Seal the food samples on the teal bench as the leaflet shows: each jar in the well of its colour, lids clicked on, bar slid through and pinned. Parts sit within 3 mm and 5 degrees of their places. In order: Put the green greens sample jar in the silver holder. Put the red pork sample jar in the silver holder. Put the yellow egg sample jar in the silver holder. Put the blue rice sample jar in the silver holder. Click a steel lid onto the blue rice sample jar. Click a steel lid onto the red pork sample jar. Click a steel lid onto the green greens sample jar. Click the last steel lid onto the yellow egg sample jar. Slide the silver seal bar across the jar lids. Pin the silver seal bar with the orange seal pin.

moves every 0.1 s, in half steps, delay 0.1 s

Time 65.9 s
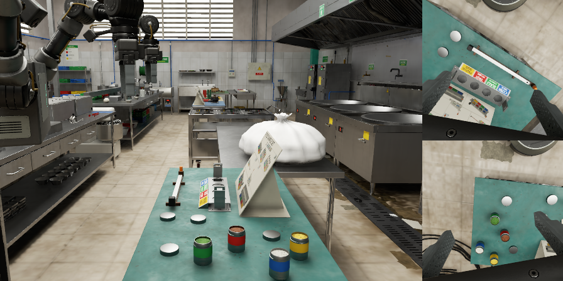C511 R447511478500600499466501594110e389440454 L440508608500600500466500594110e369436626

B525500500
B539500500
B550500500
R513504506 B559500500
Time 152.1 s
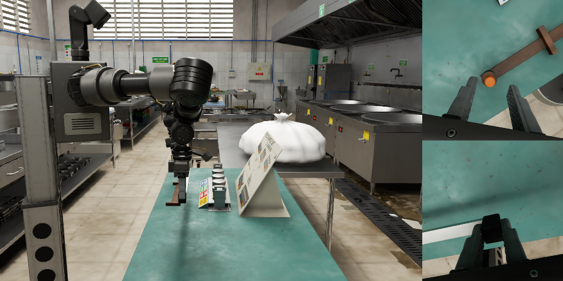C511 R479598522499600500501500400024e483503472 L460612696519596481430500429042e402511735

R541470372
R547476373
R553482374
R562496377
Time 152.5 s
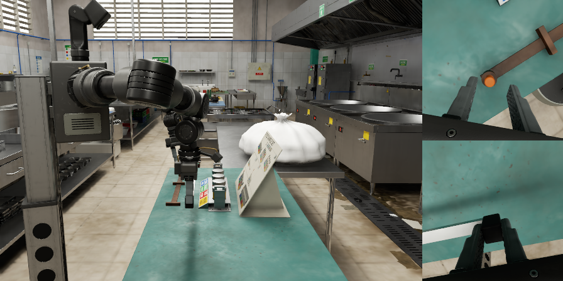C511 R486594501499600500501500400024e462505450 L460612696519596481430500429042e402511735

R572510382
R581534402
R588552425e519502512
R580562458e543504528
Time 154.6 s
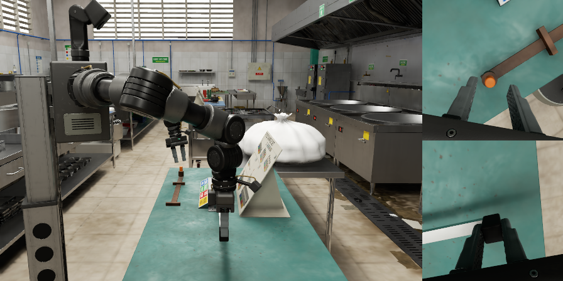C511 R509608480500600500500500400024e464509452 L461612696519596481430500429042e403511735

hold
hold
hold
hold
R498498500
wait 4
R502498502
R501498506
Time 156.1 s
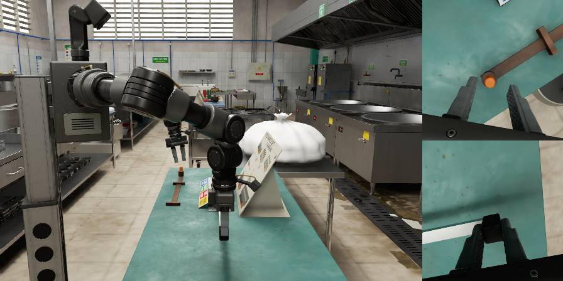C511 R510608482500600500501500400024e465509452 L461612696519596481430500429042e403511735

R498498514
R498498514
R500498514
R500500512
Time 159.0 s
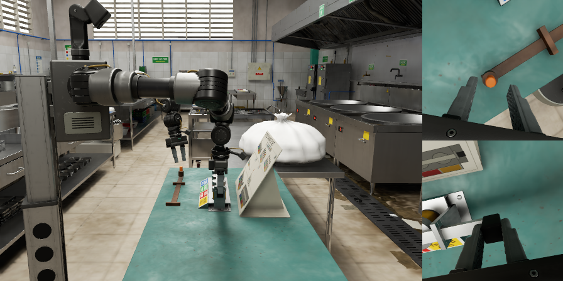C511 R509608568500600499501499400024e500510516 L461613696519596481430500429042e403511735

hold
hold
hold
R500498502
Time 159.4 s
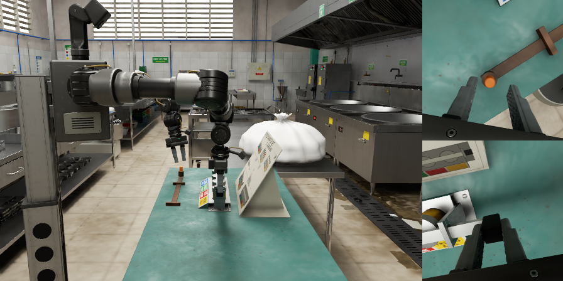C511 R509608568500600500501500400024e500510516 L461612696519596481430500429042e403511735

R501498504504500499500
R501498508
R501498510
R500498512
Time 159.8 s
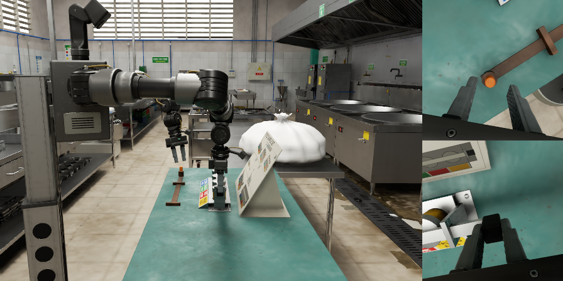C511 R509608569500600501501501400024e500510516 L461612696519596481430500429042e403511735

R500498514
R498498514
R498498514
R498498512
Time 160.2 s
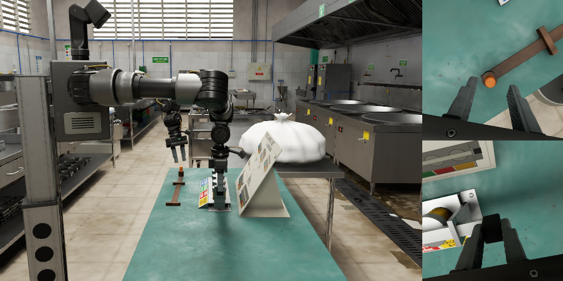C511 R509608572500600501501501400024e500511518 L461612696519596481430500429042e403511735

R500498514
R500500514
R500498514
R500498512
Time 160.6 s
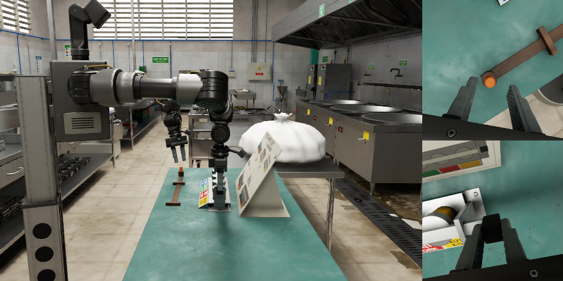C511 R509608574500600501500501400024e501511521 L461612696519596481430500429042e403511735

R500498514
R498498514
R498498514
R500498512
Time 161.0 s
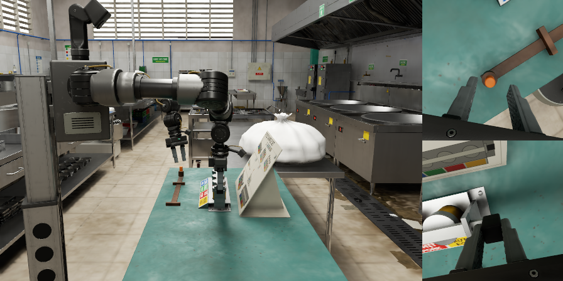C511 R509608577500600500500500400024e501511523 L461612696519596481430500429042e403511735

R500498514
R498498514
R498498514
R500498512
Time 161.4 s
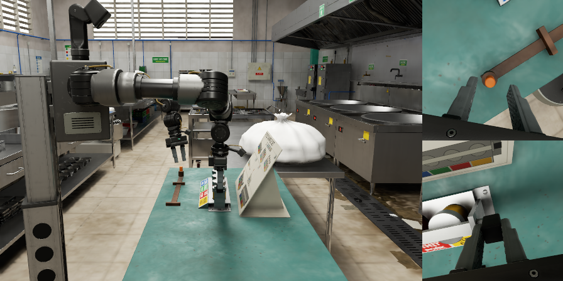C511 R509608579500600500500500400024e501511526 L461612696519596481430500429042e403511735

R500498512
R498498512
hold
hold
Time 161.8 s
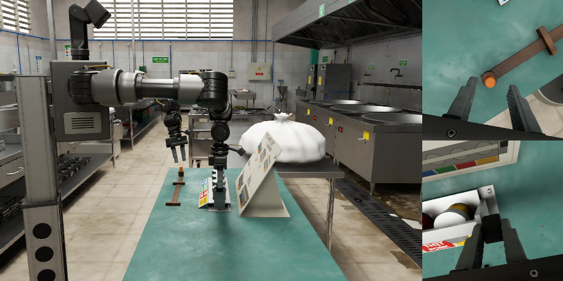C511 R509608581500600500500500400024e501511528 L461612696519596481430500429042e403511735

R500498502504500501516 L502516502
R500500502500500500500 L503530504
L504542502502500502500
L504538499
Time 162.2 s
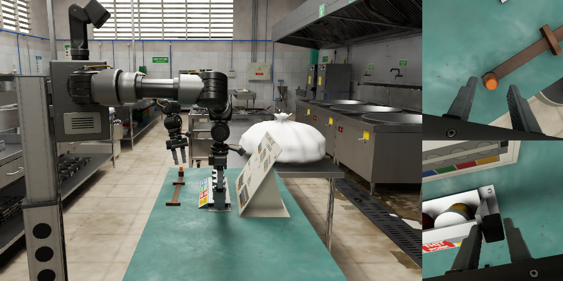C511 R509608582501600500501500400040e501511528 L461617697518597482430500429042e404514734

L501530496
R500496498 L501516496500500500460
R498470500 L498506498500500500460
R498440500500496500540 L500500500500500498460
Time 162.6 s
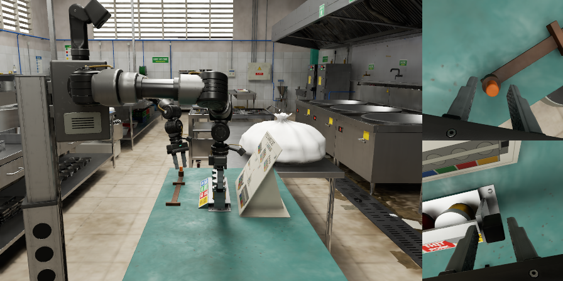C511 R509606581500600500500500400040e501510528 L461621696518597482430500429032e406517733

R500422500500486500500 L500500502500500498468
R500422500500472500500e495434493
R500428500500464500500e492428499 Le504496499
R500432500500462500500e490426503 L500494500
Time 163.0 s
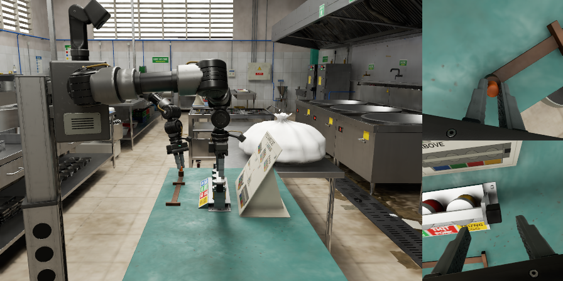C511 R509592581501600501516501401077e500499526 L461621696519597482430500429015e405517733

R500436500500466502500e490436501 L500468500
R498446498498474502500 L502440498
R498464500 L515416494500504500500
R498484500500494500500 L532412488500506502500
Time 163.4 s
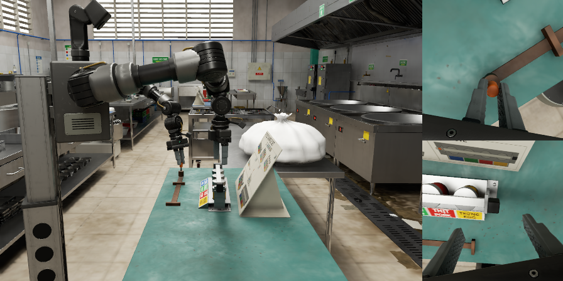C511 R509581582500600500533500406080e498489526 L462612696519597482429501429015e404510734

L568424474500512502500
L600444462500516502500
L621464453500522500500
R502502498 L627478452500522500500
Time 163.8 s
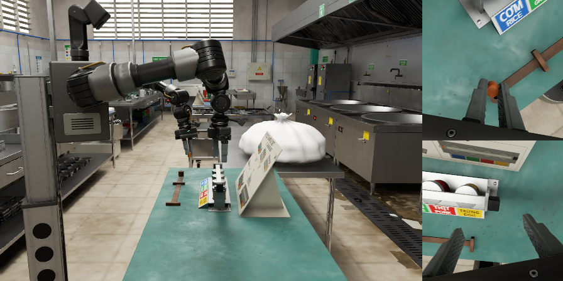C511 R509581582500600500534500406080e498488526 L479600690516597480422499437015e417503726

L627488450500522498500
L623494451500520498500
L606500459500516498500
L587502469500510498500
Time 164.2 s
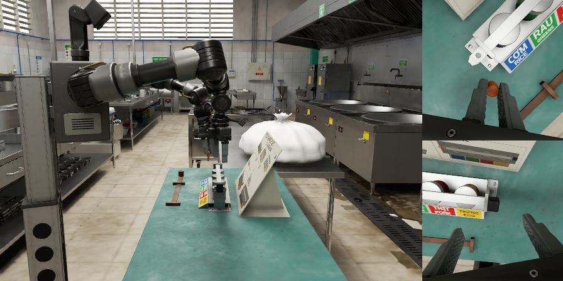C511 R509581581500600500534500406080e498488526 L502598681513597477415499448015e437505707

L551502482
hold
hold
L498498502
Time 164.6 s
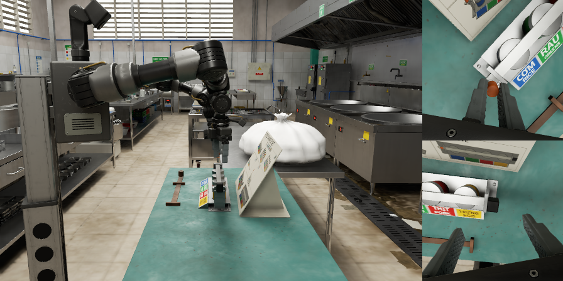C511 R509581581500600500534500406080e498488526 L509599678513597477414500450015e441506701

hold
L502502498
L500508500
L498512500
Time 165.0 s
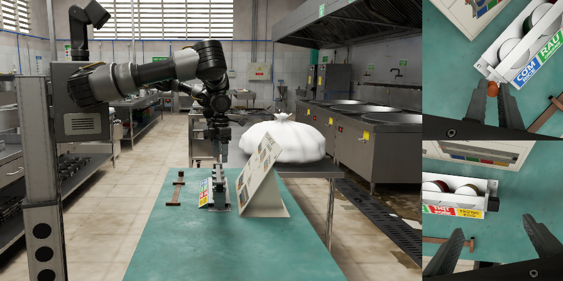C511 R509581581500600500534500406080e498488526 L509599678513597477414500450015e442507701

L498514502
L500512502
L500512500502500500500
L500512500
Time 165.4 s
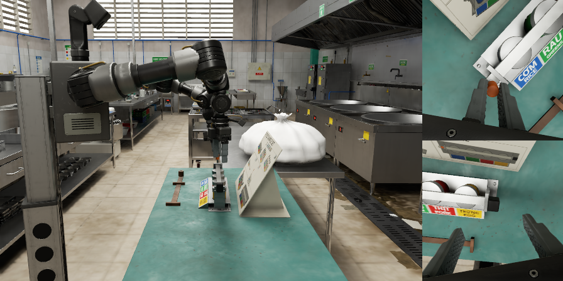C511 R509581582500600500534500406080e498488526 L509602679513597478414500450015e442508700

L500514500
L500514500
L500512500
L498512500
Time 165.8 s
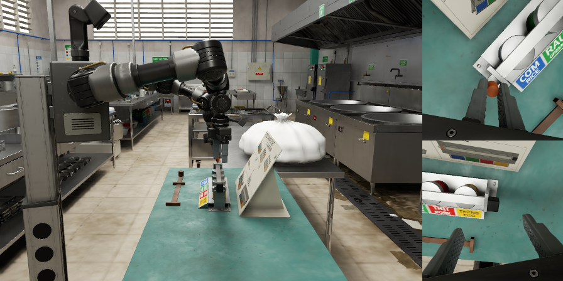C511 R509581581500600500534500406080e498488526 L509604679513597478414500450015e442510699

L498512500
L498512500
L500512500
L500510500
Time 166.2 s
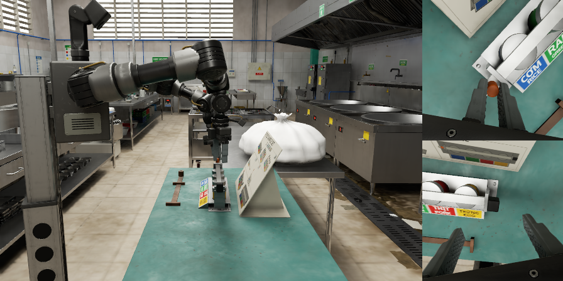C511 R509581581500600500534500406080e498488526 L509607679513597478414500450015e442512699

hold
hold
L500500500500500500517
hold
hold
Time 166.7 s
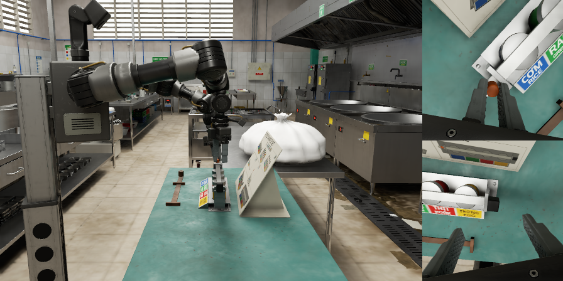C511 R509581581500600500534500406080e498488526 L509607679513597478414500450019e443512699

hold
hold
hold
L500494500
L500474500
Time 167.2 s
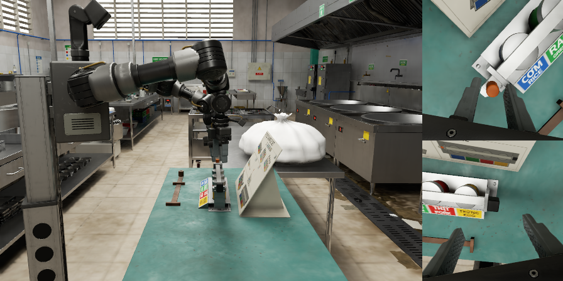C511 R509581581500600500534500406080e498488526 L509607679513597478414500450032e443512699

L498452502500500500528
L487434506
L472428513
L457422521
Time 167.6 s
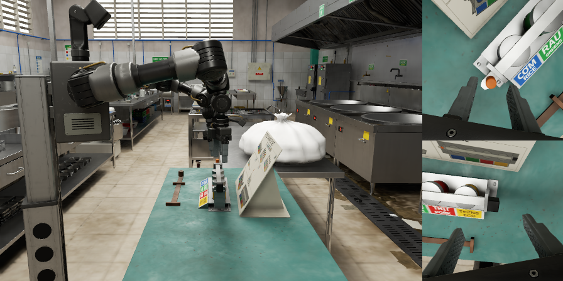C511 R509581581500600500534500406080e498488526 L506594680513597478414500450060e440504703

L449424524
L453436524
L463452517
L479474509
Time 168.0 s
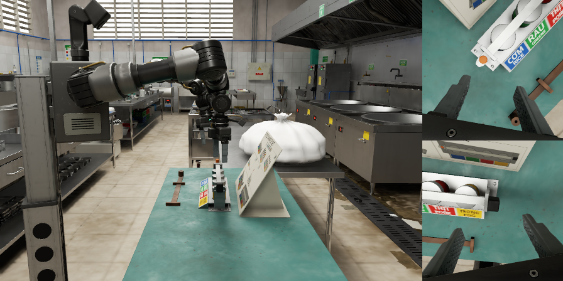C511 R509581582500600500534500406080e498488526 L497583684513597478414501450060e431495712

hold
hold
hold
hold
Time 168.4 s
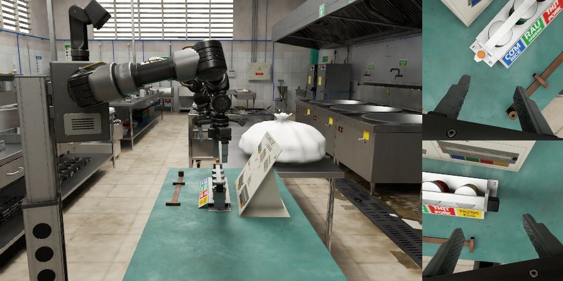C511 R509581581500600500534500406080e498488526 L497582684513597478414500450060e430494713

hold
hold
hold
hold
hold
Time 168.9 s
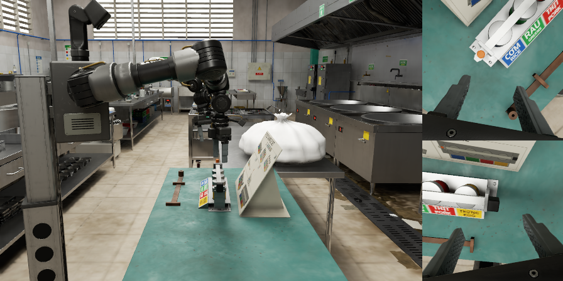C511 R509581581500600500534500406080e498488526 L497582684513597478414500450060e430494713

hold
hold
hold
hold
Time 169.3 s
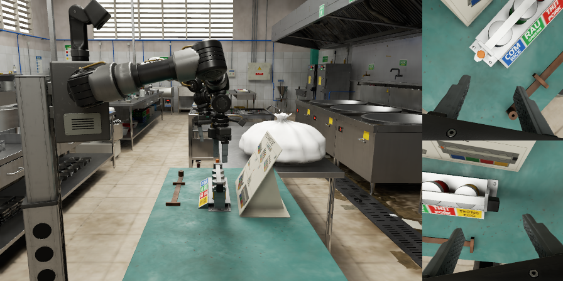C511 R509581581500600500534500406080e498488526 L497582684513597478414500450060e430494713

hold
hold
hold
hold
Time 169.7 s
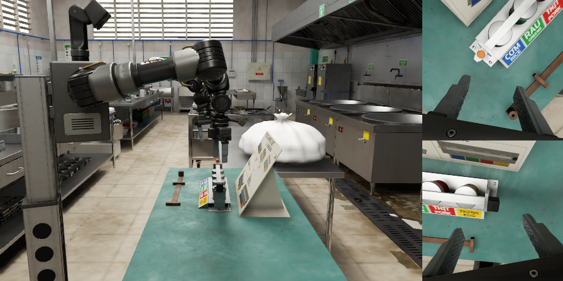C511 R509581581500600500534500406080e498488526 L497582684513597478414500450060e430494713

done
